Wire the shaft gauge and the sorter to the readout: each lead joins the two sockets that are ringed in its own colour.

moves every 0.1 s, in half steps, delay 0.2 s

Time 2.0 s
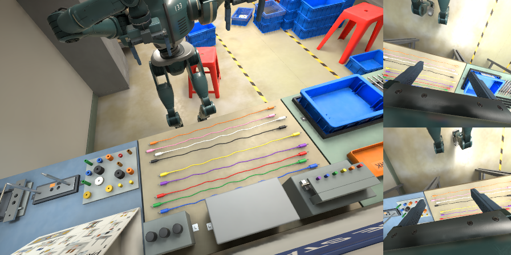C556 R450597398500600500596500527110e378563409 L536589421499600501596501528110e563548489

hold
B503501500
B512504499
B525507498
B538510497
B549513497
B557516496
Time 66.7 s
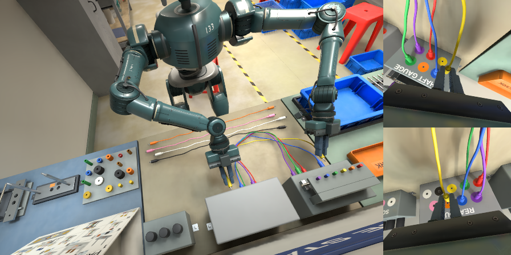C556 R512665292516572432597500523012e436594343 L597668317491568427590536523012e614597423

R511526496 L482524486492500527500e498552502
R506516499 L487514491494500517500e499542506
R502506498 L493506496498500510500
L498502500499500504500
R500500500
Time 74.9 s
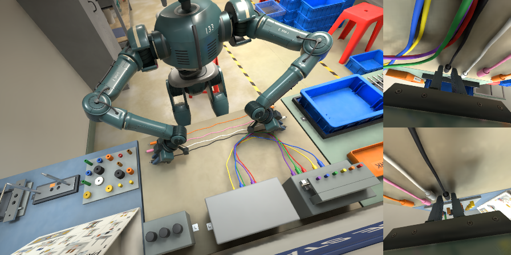C556 R429681328432571486521500402020e403603347 L581683364569572506491500600020e597605396

hold
R502502498500500498480 L498504500502500502480
hold
hold
hold
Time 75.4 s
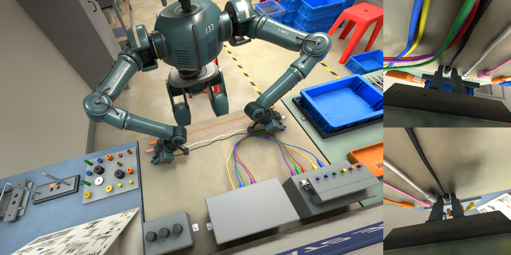C556 R429682328432572485521500402015e404604347 L581683364569572506491500600020e597606396

L500504498
hold
hold
R499488506500496500500 L497486505500506502500
R497470514500490500500 L493464517500510502500
R495448525500486500500 L485440534498514500500
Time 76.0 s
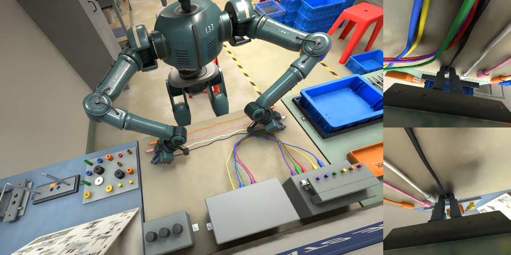C556 R429682328432572485521500402013e404604347 L581683364569572506492499600012e597606396

R494438538500484500500 L474428550500518498500
R490436547500482500500 L450424557500522498500e498444500
R485440552500480502500 L426428552500526500500e468420469
R485452546500476502500 L405434528500534500500e426406440
R487464534500474500500 L392440499502540498500e400406431
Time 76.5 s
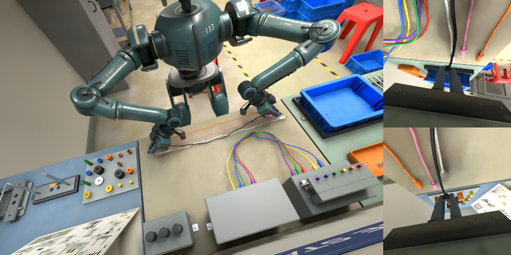C556 R428668337435572475535500406013e397597350 L573667375569573494508501600012e600597399

R490472518502470500500 L386448469502544498500e388414439
R494476507502468500500 L386454448502546500500e393426456
R497478493500468500500 L394462430500544500500e412448470
R501482484500466500500 L401468415500544500500
R503486474500466500500 L408476402500544500500
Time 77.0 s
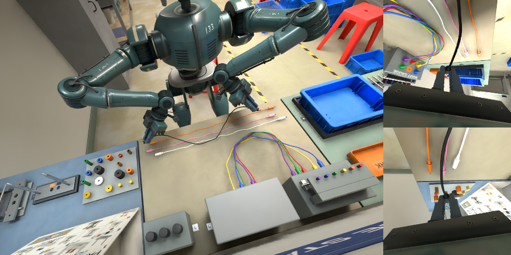C556 R425659343444572460558500419013e389591355 L545652370562572470544500590012e577575385

R505486464500466500500 L416480393500544500500
R506488460498468500500 L425486387500542502500
R508492459498468500500 L430490384500538502500e477516485
R509496455500466500500 L436494381500538500500e477524483
R511496445500466498500e463514531 L441500378498536500500e475524485
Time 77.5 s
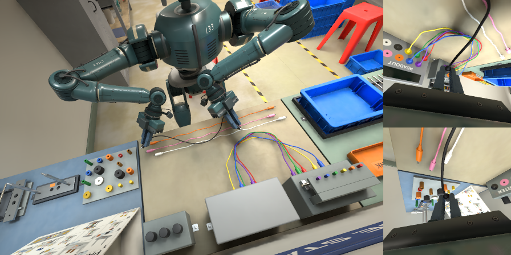C556 R426656335458572445580500439013e381588361 L523647343546572449574499567012e563571380

R514500431500464498500e465528532 L446504375498536500500
R519504416498462500500e473528523 L447510377500536500500
R525508397498458500500e490512510 L456518385500532502500
R528516383500456500500 L467526400500528502500
R529522375500454498500 L479534422498522500500
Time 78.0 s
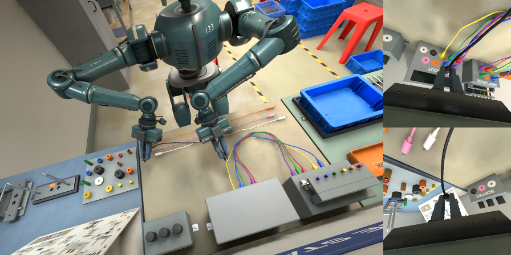C556 R430656318477572434595500468013e373591368 L508648312528573437591499540012e555577376

R529530377498452498500 L489544445498516500500
R528542383498452498500e526522473 L500558461500510500500
R528552393498456500500 L506570471500506500500
R523554415500466498500 L507576475
R517546436500476498500 L506572479
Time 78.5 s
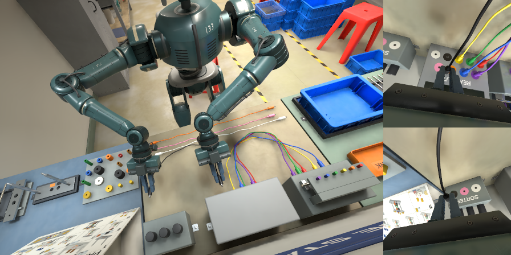C556 R436664286505572431600500508013e376593365 L504659295518572434597499526012e549588373

R512530460500488498500 L505554485
R509516475500496500500 L504536491
L501518496
R503502496 L500508498
R500502500500500500500
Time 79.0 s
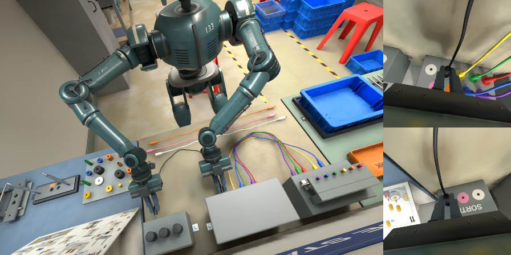C556 R440672273516572432597500523013e384597358 L505673291518572433597500525012e546599371

hold
R500500500
R498500498 L503498496500502500500
R495500493 L506498491
R498500491 L508498489
R500500490 L504500489500500502500
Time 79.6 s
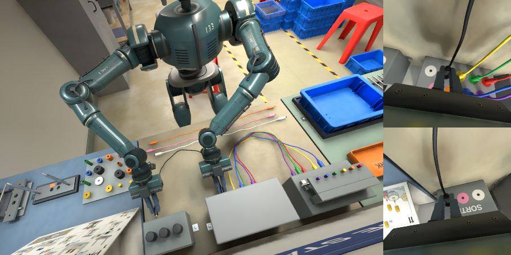C556 R439672273516572432597500523013e385597357 L506674290517572433597499525012e546600371

R502500488 L502500488
R502502488 L502500488
R504502489 L502500490
R502500488 L502500488498500500500
R503498486498500500500 L505498485
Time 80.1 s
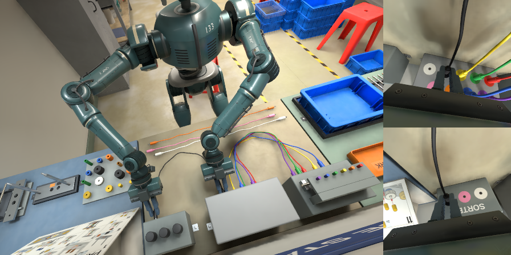C556 R440672270516572432597500523013e387597356 L507674288517572433597500525012e545601371

R503498484 L506498481496500499500
R504498480 L506498479
R504498478 L507496477
R505498475496500499500 L508496473
R505498475494500499500 L508496469494502499500
